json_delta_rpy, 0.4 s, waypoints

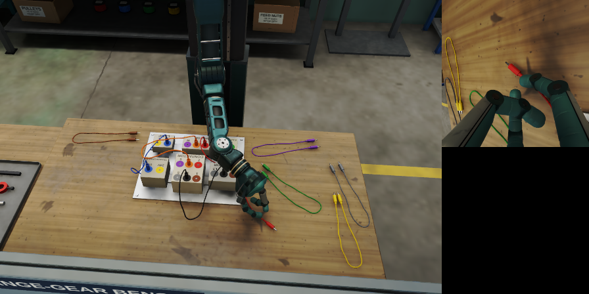R 466 222 889, 34 46 -82, -50 -65 -57, 25, tips 0 30 107, 14 8 152, -14 8 152. Base. Camera 1019 159 1866, -63 -8 -77, -13 99 0

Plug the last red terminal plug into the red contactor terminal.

{"arm": {"position": {"x": 14.0, "y": 13.4, "z": -35.3}, "thumb": {"thumb_x": 0.0, "thumb_y": 0.1, "thumb_z": 0.3}, "index": {"index_x": 0.0, "index_y": 0.1, "index_z": -0.3}, "middle": {"middle_x": 0.3, "middle_y": 0.4, "middle_z": 0.0}}, "base": {"forward": -0.1, "left": 0.0, "turn_left": 0.0}}
